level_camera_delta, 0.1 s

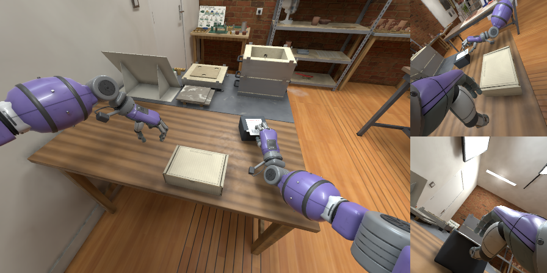R 236 485 506, 1 50 87, 1 -87 50, 32, tips 15 23 124, 24 70 125, 6 70 125, -10 41 66. L -195 419 412, -7 100 -2, -96 -7 -26, 47, tips 15 -16 124, 24 -78 125, 6 -78 125, -10 -40 66. Base. Head 14 45. Camera 1308, 0 71 71, 100 0 0

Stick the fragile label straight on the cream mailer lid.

R500500500500500500490t500505500i500494500m500495500r500500500 L500500500500500500501t500500500i500500501m500500500r500500499
